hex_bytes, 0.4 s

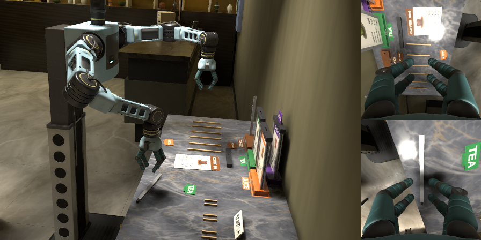R -84 683 1342, 0 100 0, 94 0 -33, 29, tips 19 -23 131, 19 23 131, -19 23 131, -19 -23 131. L 144 443 1732, 1 100 0, -100 1 8, 25, tips 19 21 131, 19 -21 131, -19 -21 131, -19 21 131. Base. Camera 782, 2 34 94, 100 -5 0

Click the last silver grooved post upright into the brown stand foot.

76280F97C800800800BB6800800800800800800800800800800800800800800800800800800C4B800800800800800800800800800800800800800800800
